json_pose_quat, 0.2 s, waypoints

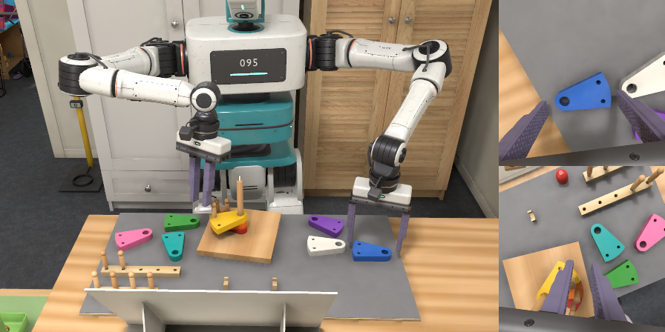R 415 -145 957, 15 -11 -98, -62 -79 -1, 27. L 498 279 857, 0 0 -100, -40 -92 0, 108. Base. Camera 1426 -102 1681, -84 7 -53, 9 100 -1
{"right": {"position": [0.415, -0.145, 0.957], "rotation": [0.027, 0.941, -0.325, 0.091], "gripper": 0.027}, "left": {"position": [0.498, 0.279, 0.857], "rotation": [0.000, 0.979, -0.206, -0.001], "gripper": 0.108}, "base": [0.000, 0.000, 0.000]}

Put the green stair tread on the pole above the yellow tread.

{"right": {"position": [0.417, -0.177, 0.947], "rotation": [0.007, 0.967, -0.255, 0.019]}}
